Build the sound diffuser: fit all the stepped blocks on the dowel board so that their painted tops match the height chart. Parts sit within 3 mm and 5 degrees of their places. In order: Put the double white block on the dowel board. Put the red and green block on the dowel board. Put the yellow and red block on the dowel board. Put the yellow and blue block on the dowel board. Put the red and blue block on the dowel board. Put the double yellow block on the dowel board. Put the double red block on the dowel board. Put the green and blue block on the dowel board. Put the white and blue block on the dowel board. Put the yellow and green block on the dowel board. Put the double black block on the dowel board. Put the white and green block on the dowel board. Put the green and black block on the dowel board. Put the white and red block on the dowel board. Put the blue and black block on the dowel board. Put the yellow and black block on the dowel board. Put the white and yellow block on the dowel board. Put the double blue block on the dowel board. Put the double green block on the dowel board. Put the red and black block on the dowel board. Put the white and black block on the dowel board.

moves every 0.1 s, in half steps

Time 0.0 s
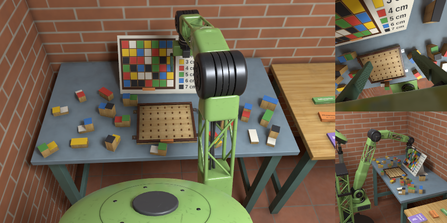C548 R519714507500600500600500505104e534624396

hold
R500500500
hold
Re499490503
Re499482504
R500502500e498476507
Re498476507
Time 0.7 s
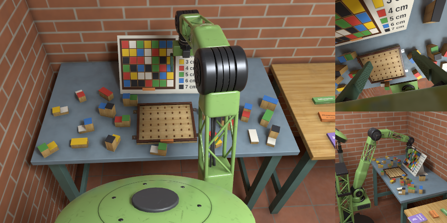C548 R519715507500600500600500505104e534621397

Re499472509
Re499468509
Re498466511
Re498464513
Re498462513
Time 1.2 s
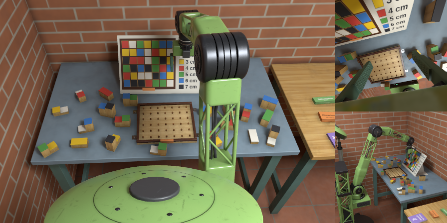C548 R519715507500600500600500505104e533612399

Re498462513
Re498464513
Re498464513
Re497464516
Re497464516
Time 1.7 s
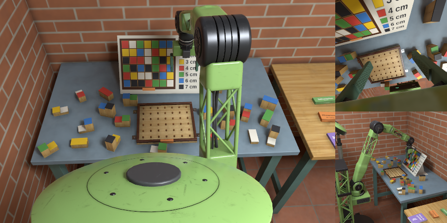C548 R519715507500600500600500505104e533602403

Re498466518
Re497468516
Re498472513
R500498500e498478511
R500498500e499482509
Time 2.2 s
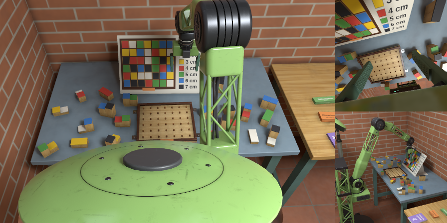C548 R519715507500600500600500505104e532595407

Re498486507
R500498500
Re499492503
hold
hold
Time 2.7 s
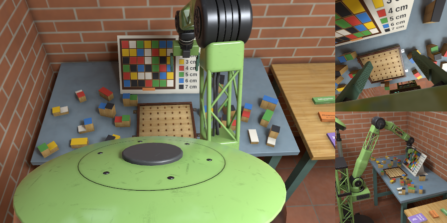C548 R519714507500600500600500505104e532592409

hold
hold
B500499501
B500494505
B500487510
B500478517
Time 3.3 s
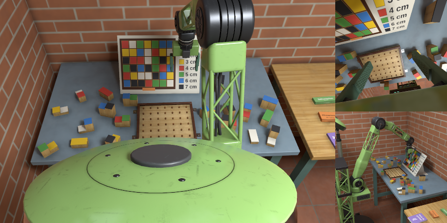C548 R519714507500600500600500507104e533592409

B500470523
B499463530
B498456535
B497449539
B494444543
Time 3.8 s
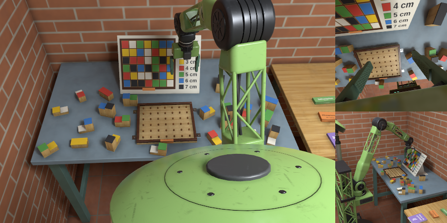C548 R519714504500600500598500519104e544592408

B492439547
B490436550
B486433552
B484432554
B481431555
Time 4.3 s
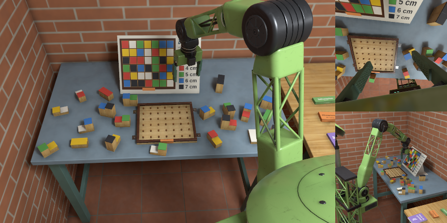C548 R522714492500600500593500538104e564592404

B478432554
B476435553
B474438551
B473442549
B472447546
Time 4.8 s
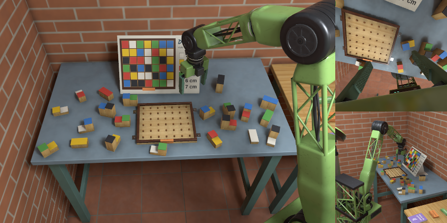C548 R528714475500600500584500555104e587592397

B473453542
B476459538
B478466532
B480473527
B485479521
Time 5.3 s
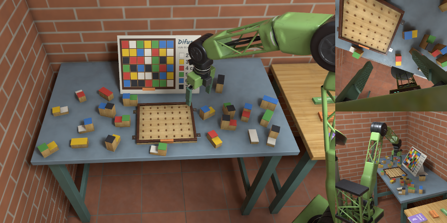C548 R533714460500600500576500565104e602592391

B489485515
B493492509
hold
hold
hold
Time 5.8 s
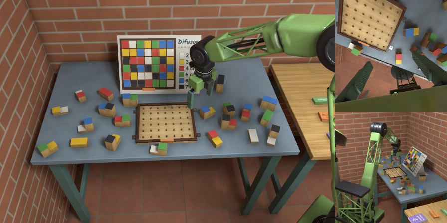C548 R533714458500600500575500566104e605592389

hold
hold
hold
R527500497500508500491
R557502493500518500473
R589506488500526500500
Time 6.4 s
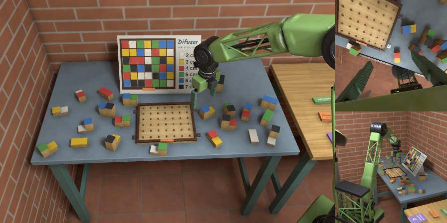C548 R539715457500600500579500562096e609590388

R606520487500532500468
R609548486500534500500
R603576486500532500482
R597590488499530498500
R599588487499530498500
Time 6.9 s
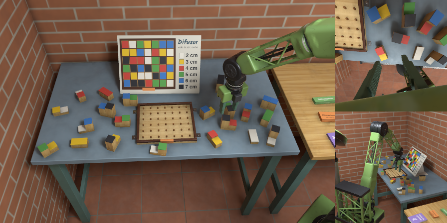C548 R567730453500600500593500536050e620587387

R601582486500532500500
R606574487500532500500
R616552486499534498500
R614536486501536497500
R577550490502524499500
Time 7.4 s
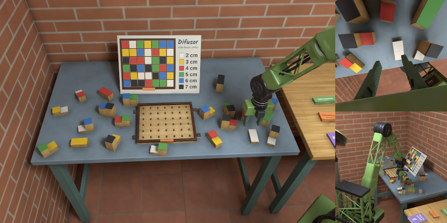C548 R596747449500600500600500505050e628587393

R530574496500510500500
R504572501499502498500
R502548499
R500522500
hold
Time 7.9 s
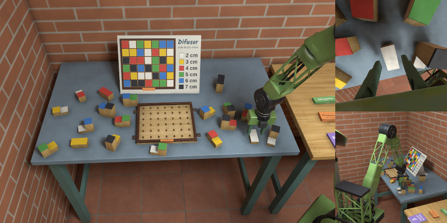C548 R600761448500600500600500501050e623593405

R499500498
R500500500
hold
hold
R500518500
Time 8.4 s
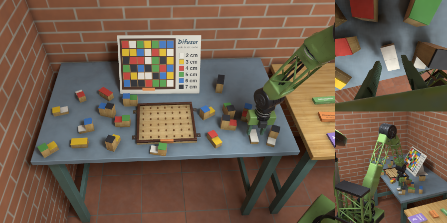C548 R600761449500600500600500501050e623593405

R500534500500502500500
R498538501
R499528498
R500516500
hold
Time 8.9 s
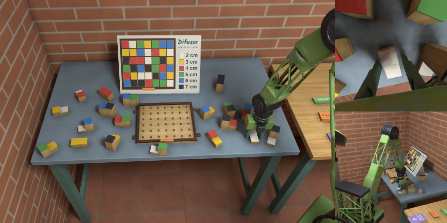C548 R600769448500600500600500500050e619597412

hold
R500500500500500500460
R500500500500500500460
R500500500500500500460
R500500500500500500463
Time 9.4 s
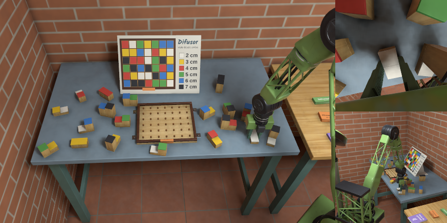C548 R600769449500600500600500500035e619597412

hold
hold
R500474500
R500444500
R499406498
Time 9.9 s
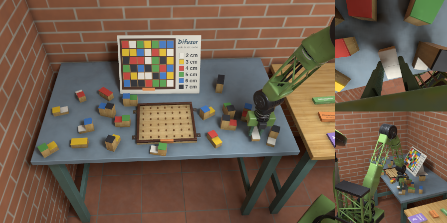C548 R600761448500600500600500500034e622594407

R491392503
R450414513
R402454527498498501500
R373486537
R371496536500498500500
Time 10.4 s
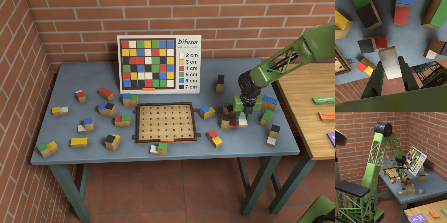C548 R579745455500600500600500501034e621590395

R369504537
R367508537501498502500
R369508537
R369508537501498502500
R369508537
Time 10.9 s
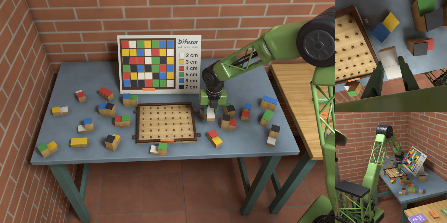C548 R545746465500600500600500502034e601599404

R369508537501498502500
R369508537
R369508537500498500500
R371514536500496500500
R378526533
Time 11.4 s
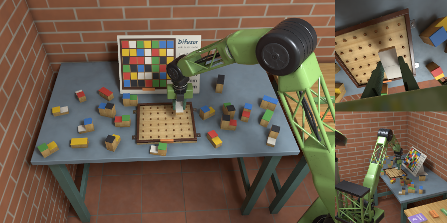C548 R510748475501600499600499504034e580613412

R403544527
R432560519
R463558510
R487548505
R499524503
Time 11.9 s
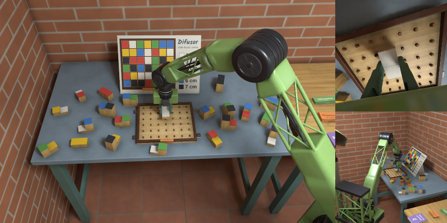C548 R498761479501600500600499505034e566626419

R500510500
hold
hold
hold
R500504500
R498508501
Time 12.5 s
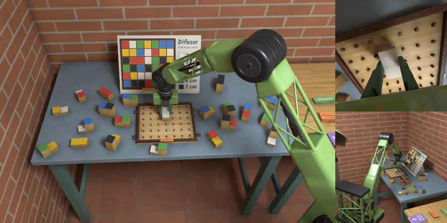C548 R498762479500600500600500505034e566626420

R498512501
R500512500
R500512500
R500510500
R500510500
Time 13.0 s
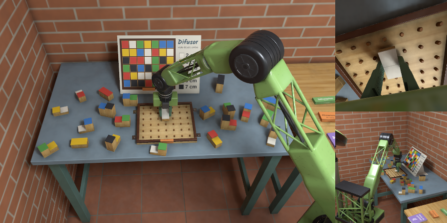C548 R497765479500600500600500505034e565628420

R502508499
hold
hold
R500502500500500500510
R500502500500500500508
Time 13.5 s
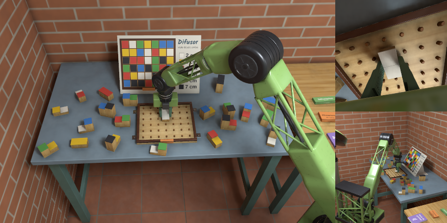C548 R498766479500600500600500505034e564628421

hold
hold
hold
hold
R500472500
R493448498501494502503
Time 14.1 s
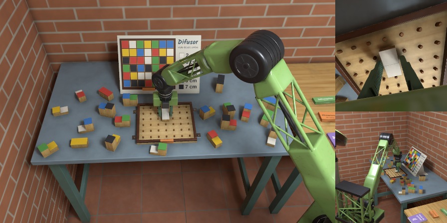C548 R497762479500600500600500505042e565627420

R461444492501466502500
R425464485500436500504
R404478480499418498500
R401476477500414500503
R399466477500412500500
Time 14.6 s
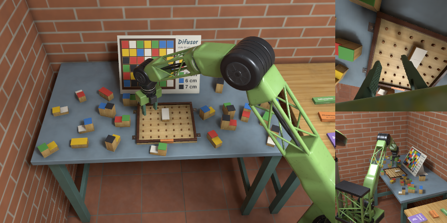C548 R476753474500600500577500564050e558630415

R399460477500412500500
R399468477501414502500
R402488479501416502500
R411506480500424500500
R426518483500436500500
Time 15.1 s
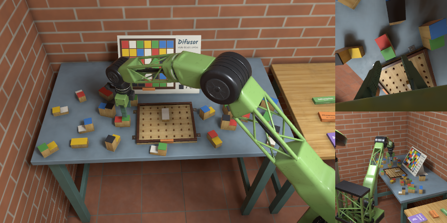C548 R451748469500600500512500599050e543641412

R456530490501460502500
R482536496501482502500
R496524501
hold
hold
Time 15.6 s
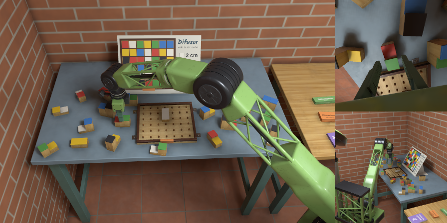C548 R447754468500600500498500600050e538647412

hold
R499526498
R499552496
R497560499
R500544500
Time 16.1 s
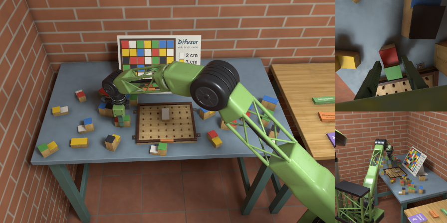C548 R446763468500600500498500600050e536650413

R500524500
R500510500
hold
R500498500500500500460
R500500500500500500460
